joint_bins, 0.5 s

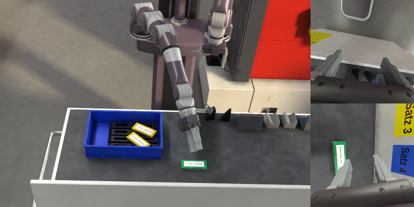R joints -17 74 -7 53 -3 6 93, 775 28 1032, 77 23 -59, 56 17 81, 52. L joints -13 2 7 129 0 42 13, 327 126 1103, 0 0 -100, 0 100 0, 94. Torso joints 772. Camera 1826 -180 2198, -74 3 -67, 1 100 4

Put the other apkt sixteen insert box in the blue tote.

128 147 128 111 142 115 114 157 128 128 128 128 128 128 128 255 128
